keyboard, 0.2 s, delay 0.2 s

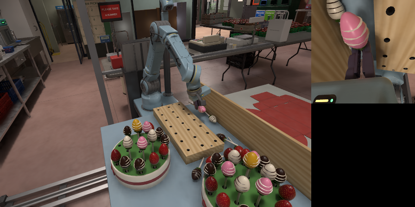R 179 463 750, 21 97 10, -90 23 -38, 5. Base. Camera 556, -4 50 87, 100 7 0

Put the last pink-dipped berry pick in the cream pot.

> a25 r38 s16 k6 q4 l7
